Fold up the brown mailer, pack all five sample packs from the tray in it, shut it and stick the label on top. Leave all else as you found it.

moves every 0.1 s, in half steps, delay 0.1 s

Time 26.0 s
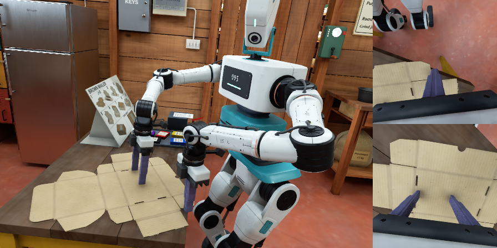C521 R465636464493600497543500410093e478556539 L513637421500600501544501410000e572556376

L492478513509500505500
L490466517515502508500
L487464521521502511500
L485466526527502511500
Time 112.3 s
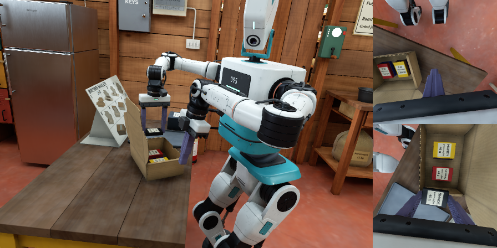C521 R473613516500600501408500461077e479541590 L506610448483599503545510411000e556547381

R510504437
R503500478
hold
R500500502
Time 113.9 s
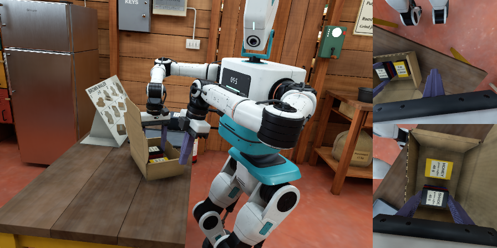C521 R474628501500600500411500454091e475547575 L506610448483599503545510411000e556547381

hold
R500492502 L498494502
R497448506 L489468507
R494408513500494502487 L480440514498500502500e476464515
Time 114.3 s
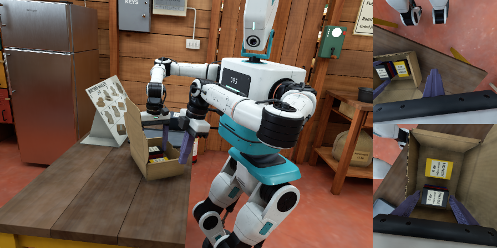C521 R474626502500600500411500454091e475547575 L505609448483599503545510411000e556547382

R489422521498474504500 L476426515e471456521
R487458527498454504475 L474424515498500502500e473458521
R482478532498446504500 L474426517498502502500e475460521
R482484536497444506462 L474428517498502502500
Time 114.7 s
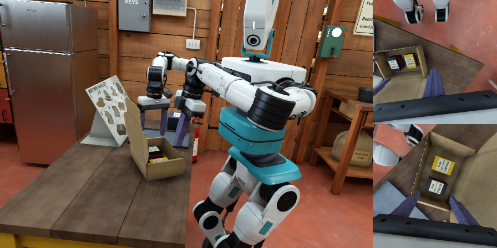C521 R472611506498600498425497434088e477540582 L500592451482598501545510411000e550538385

R479486538497444506500 L474426515498500502500
R479486538497444506485 L472428517498500504500
R479484538495444505500 L463434520
R482484536495444505488 L453440521498500502500
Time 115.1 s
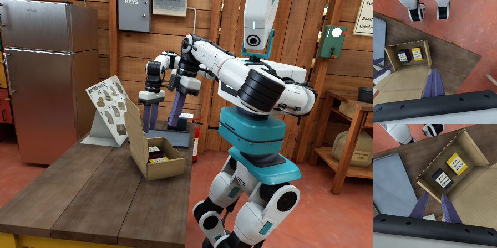C521 R467608516495600492464491407041e482540595 L493575456480598500544509411000e543528393

R480486534497444506500 L443452523
R474484533497444506487 L436464527
R459474535497446506500 L430474526
R445466536499444506485e514488520 L426480525498500502500
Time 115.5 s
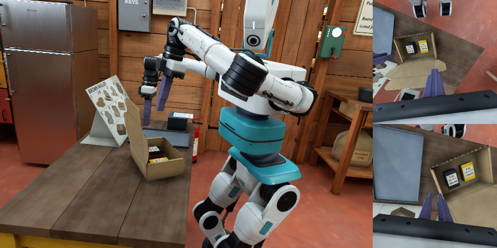C521 R462604523495599488501488401016e485541602 L481566461480598499544508411000e537524402

R426454531501444508500 L426482525
R411450520501448508500 L428484526
R407466483502462504500 L435498522500500502500
R415486452502478502500 L447514518
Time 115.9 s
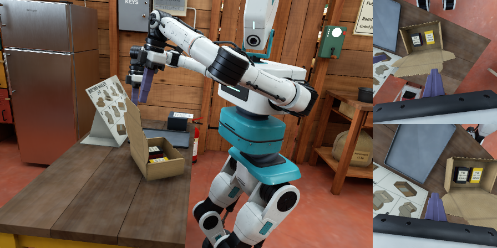C521 R442594527496599485542488410000e484538600 L464563467481598498544507410000e528521418

R448496460502490502500 L469514508
hold
R498500498500500504500
hold
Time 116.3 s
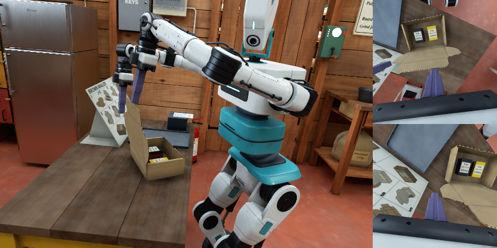C521 R436593521496599486546489412000e481537592 L460565469480598498544507410000e526522421

R500502500 L500504498
L504518500498500500500e503500494
L513528506
L528522515498500504500
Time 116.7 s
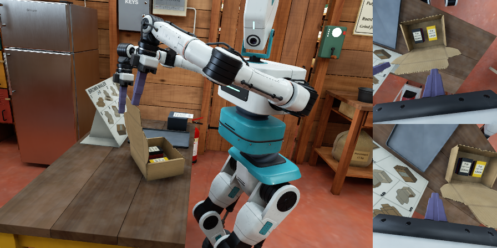C521 R436593522495599486546490412000e481537593 L461568469480598497544507410000e526522420

L546514522497500508500
L555522527493500511500
L555530527490500515500
L551542526490500515500
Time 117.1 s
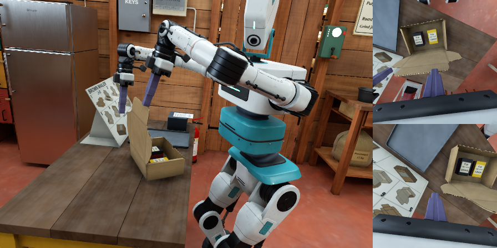C521 R436593522495599486546489412000e481538593 L472568475469595492543507410000e529521415

L544554521490500515500
L532564516490500517500e498506500
L525562511490500517500
L515560508490500517500
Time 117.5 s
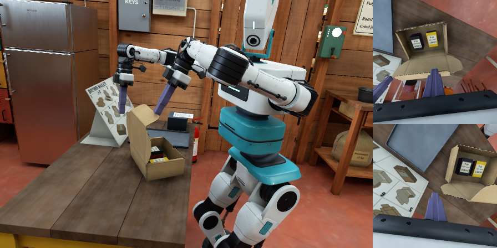C521 R436594521495599486546489412000e481538593 L480579478455588485542506410000e529522416

L504562502492500517500
L492554497492500515500
L487542492493500511500
L485534492495500507500
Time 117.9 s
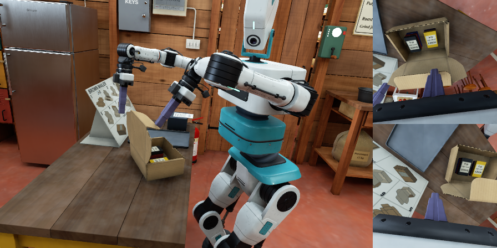C521 R436593521495599486546490412000e481538593 L479590478445581480542505409000e526526418

L489524493
L509500505503500494500
L535480508508500487500
L554480468513502479500e535492440
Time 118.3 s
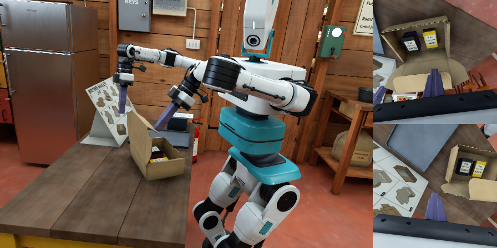C521 R436593521495599486546490412000e481538593 L480592478446582480542506409000e526527418

L562490417517502474500e568506389
L555496392522502470500e590522374
L540502388522502466500
L505508390521500462500
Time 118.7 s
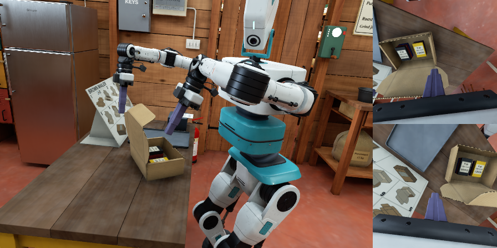C521 R436593521495599486546489412000e481537593 L493590458467594495542510410000e544530392

L468514395518500464500
L431516421511500475500
L409514451506500487500
L438508476
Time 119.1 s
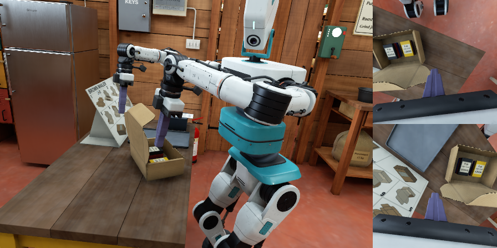C521 R436593521495599486546490412000e481537593 L480593440486599505544511411000e546537389

L477502493
hold
hold
L500500500
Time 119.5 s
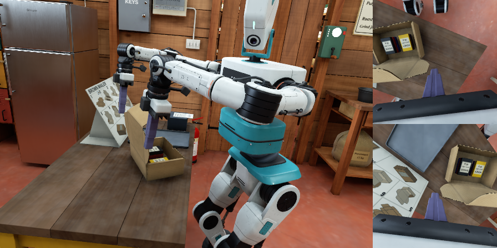C521 R436593521495599486546490412000e481537593 L477594440486599505544510411000e545537390

hold
R503500492e498494498 L497498506
R508500481e495488489 L492498519
R516500482e498494496 L497500526
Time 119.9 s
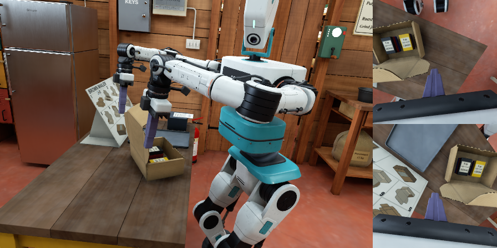C521 R437593519495599486546490412000e480536592 L476593441486599505544510411000e543536391

R523500495 L509500523
R532498500 L519496528
R543496497496500500500 L524494537504500502500
R549496492494500497500 L525494547507500505500
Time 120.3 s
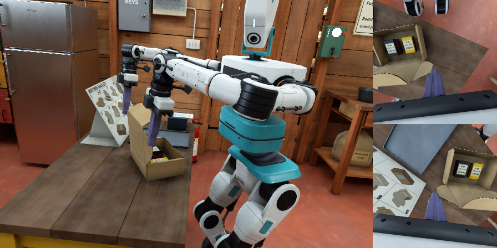C521 R441593520494599487546491412000e481536594 L479593445486599503544509411000e543535392

R554496484491498495500 L520494553509502505500
R551498478489498493500 L512498554511502505500
R546500471485498490500 L503500557515502508500
R539502464483498490500 L492500553519502508500
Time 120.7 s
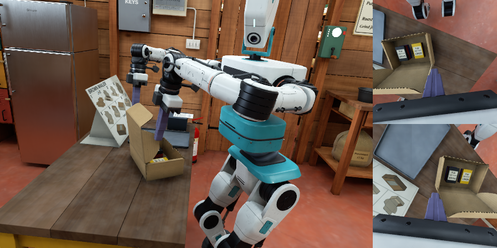C521 R453592516499598479546482413000e483537599 L483592457482598511543518412000e543536392

R529502457483498490500 L482502548519502508500
R507504477 L484502518
R474504519500500500500 L498502469498500500500
R447504538507500505500 L499504437493500495500e522490483
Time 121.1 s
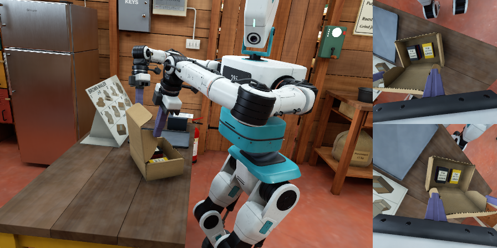C521 R454593513502596472546474415000e484539599 L481592460479596518542525413000e543539391

R434504526511502507500 L484504432489500495500e511490491
R440504499511502505500 L466504452491498495500e491492509
R457506471e478490451 L454506482e475496523
R481506459500502500500 L456504511500498500500e473500525
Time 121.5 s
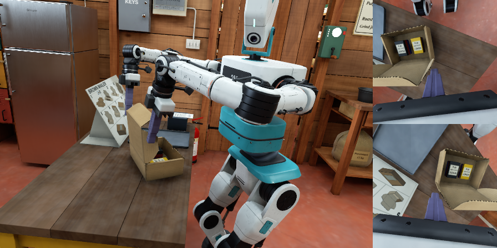C521 R443594514500598479546481413000e481538595 L476593450482598512543519412000e544537390

R505500462494508499500 L473502527503492504500e480506518
R520500470492514499500 L486500533507486507500e491508507
R521498478490518499500 L495498528507482507500e498502502
R518500482492518497500 L495500524505482505500
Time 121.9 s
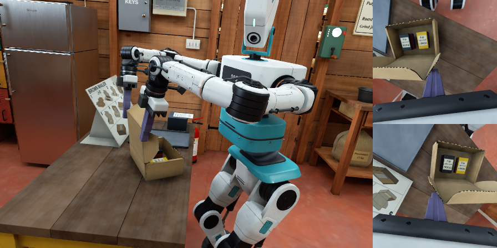C521 R444594508498597475539478411000e479538590 L471594455479597514549523416000e539538394

R514500482494514497500 L493500521504486502500
R512500483496508498500 L494500517504492502500
hold
R510500483
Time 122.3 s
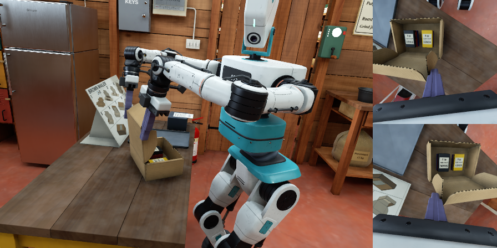C521 R445594507496596474530476407000e480538591 L471594457477596513557524421000e539538395

hold
hold
hold
R518500488496498500500 L504498517
R527500493494498501500 L513498522502502504500
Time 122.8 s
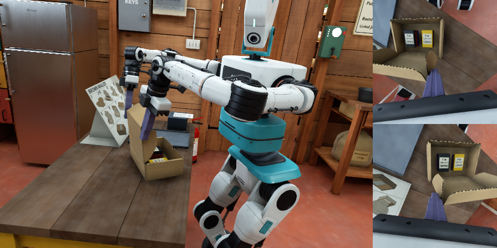C521 R445594507496597474530477407000e480538592 L471594457477597512557524421000e539538395

R540500501494496503500 L525500529501502506500
R549504508494496503500 L536504537501502508500
R563514514493498505500 L549512542499502510500
R571526517493498507500 L559524547499502510500
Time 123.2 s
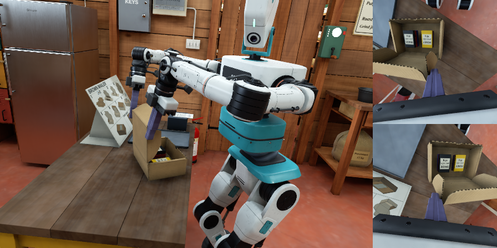C521 R451594509492596473531477408000e483538597 L476594459474596510556523421000e540537394

R570540519493496507500 L559538549499504510500e500506500
R563552516493498505500 L551550546499504508500
R553560512493498505500 L541558541499504508500
R545564507493496505500 L532562536499504508500
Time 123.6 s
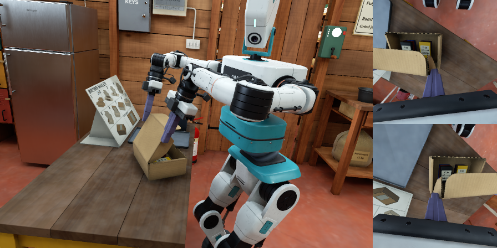C521 R465601516482594471533478408000e491543611 L491601466466594503554523419000e540539394

R538560503493496505500 L522558531499502508500
R530552502494496503500 L517548522501504508500
R511532511498488502500 L514526500500512504500
R495512526502482498500 L519500476498520496500
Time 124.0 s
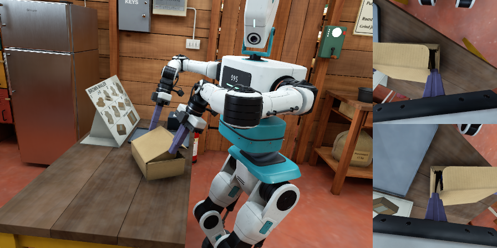C521 R470612519477592468535478409000e495546615 L496612469461592500553522418000e538543396

R489502523504488498500 L529458459495526489500e550462456
L537428460493532487514e553444460
L525428475491542489512
L507440489489552491521
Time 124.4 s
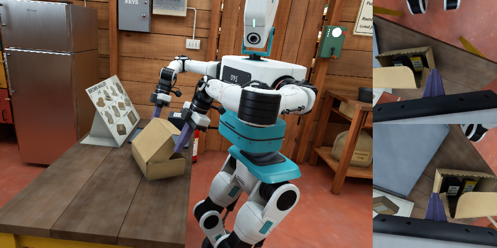C521 R469613522480593468543479412000e497546618 L502605463467594504537517409000e547537388

L497446494489554491500
R498502500500498500500 L494448497489554493518
R493506493500490496500 L492454503491556493500
R489512489503484494500 L487462510491556493540
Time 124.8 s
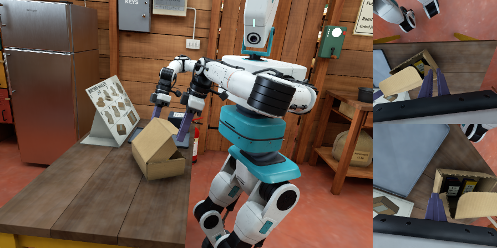C521 R469613522481593468544479413000e497546617 L502591461476597509494507400012e549530387

R491518489502488496500 L477472525491556493540
R499520492 L467480542491556495540
R502518496 L461490556491554495540
R502518498500500500500 L458498561491554495540e437492571
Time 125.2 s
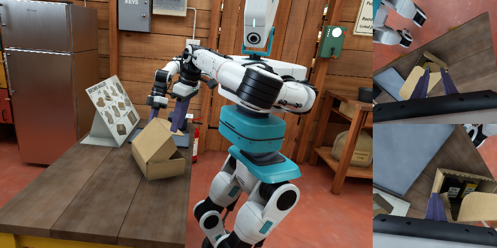C521 R468617520485594468550479416000e494548615 L496585468486598510453502412052e539528397

R500518500e498498498 L456500563491556495540e440492577
R500516500 L456504561491556495540e446498578
R500514502 L455528555491554495537
L454550545492548497500
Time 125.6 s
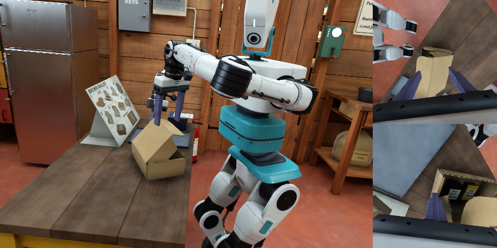C521 R468619520485593468550479416000e494547614 L488585480494599508424500435093e529527410

L471538525496530500500
L489514507
hold
hold
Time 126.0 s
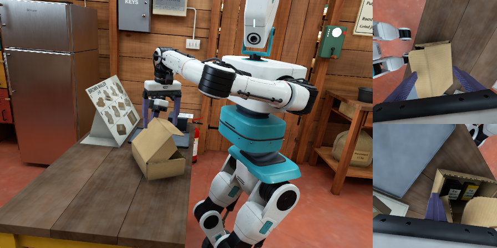C521 R468619520485593467550478416000e494547615 L482592487497600505411500455111e524531420

hold
hold
L498500500
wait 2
L515522510498504498500
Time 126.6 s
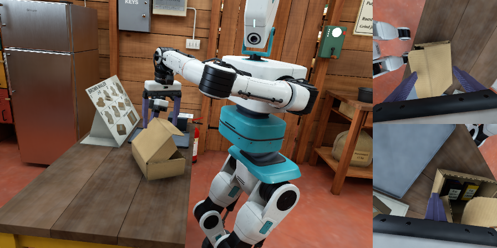C521 R468619520485593467550478416000e494547615 L482592486497600505411500454111e524531419

L530544516498506498500
L528548515
L519538510500502500490
L513536508
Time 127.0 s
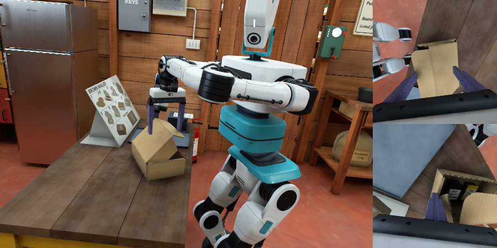C521 R468619520485593467550478416000e494547615 L488601489498600504410500457111e523536419

L509534505500500500480
L504534502e500512496
L498532498500500500473e500508498
L495536495
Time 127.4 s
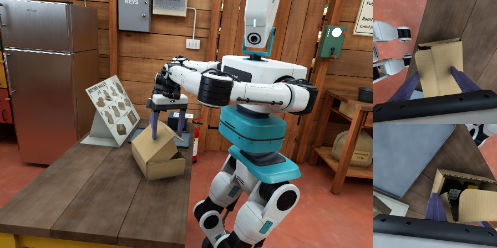C521 R468619520485593467550479416000e494547615 L489605490495600503410497457095e523538419

L496544498
L493544495
L495538495
L493512495
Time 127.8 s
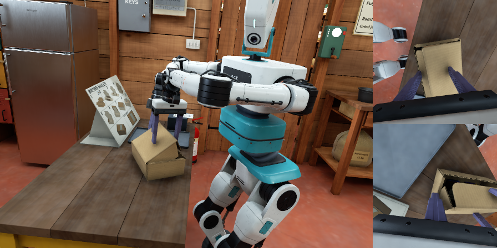C521 R468619520485593467550478416000e495547615 L487611489495600503409497458082e523540420

hold
R498502500500500500500 L500500500498500502500
hold
hold
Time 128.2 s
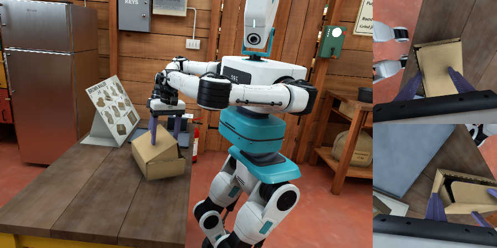C521 R468619520485593467550478416000e495547615 L487611489495600502409496458082e523540420

R500504500
hold
hold
R504506502 L496504498502500498500
R507510505 L494506497506500497500
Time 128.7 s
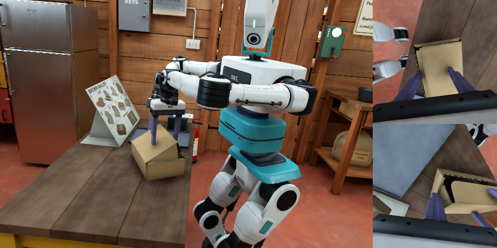C521 R468619520485593467550478416000e495547615 L487611489496600502409497458082e523540420

R507512505 L496510498504500497500
L500514498
L504518500500500496500
L506518503
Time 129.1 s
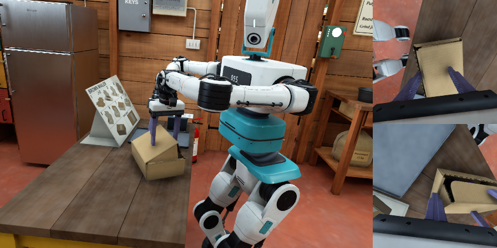C521 R468619520484593466550478416000e495548615 L487611489497600505409500458082e523541419

L508518503503500494500
L512520503505500491500
L511522505505500489500
L511520505503500488500
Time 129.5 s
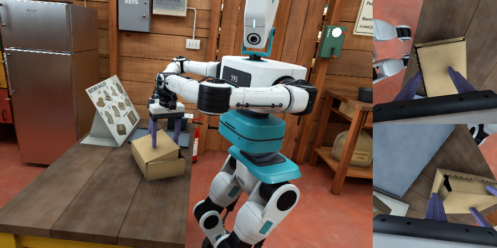C521 R468619520484593466550478416000e495548615 L488615490501600507410504458082e523544419

L510518503503500490500
L508518503503500492500
L506518503
R505508505 L506516503
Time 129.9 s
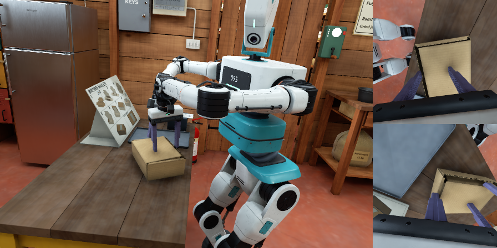C521 R468619520484593466550478416000e495548615 L489617490506599509410509458083e523546419

R507494509504502497500 L506496503
R506474515505504495500 L506474501
R497458522504504498500 L500450500
R492456533506504503500 L500436500
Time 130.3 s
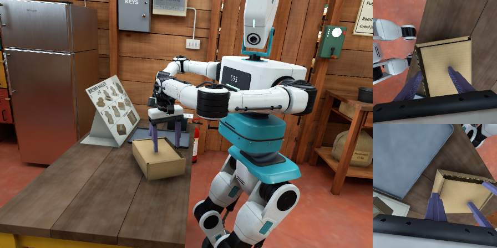C521 R469615522486594468548478415000e497546617 L490615490507599509410510458082e523544419

R487460541508502503500 L500434500e502462500
R487462539506502503500 L500434502e502458504
R491474525504502500500 L500456502
L502484500
